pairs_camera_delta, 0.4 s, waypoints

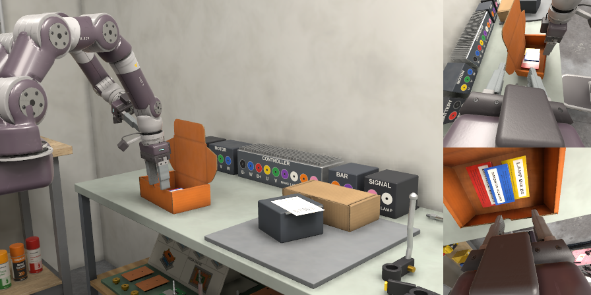R -183 102 1434, 11 96 25, 57 15 -81, 60. L -250 -82 1606, 71 59 -39, -70 48 -54, 50. Base. Camera 464, -3 -98 -21

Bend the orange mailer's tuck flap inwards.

R: position x=+0 y=+3 z=+1 rotation rx=+0.1 ry=+0.0 rz=+0.1 grip=-1 | L: position x=+28 y=+2 z=+1 rotation rx=-24.9 ry=+9.4 rz=-0.7 | base forward=+0 left=+0 turn_left=+0.0
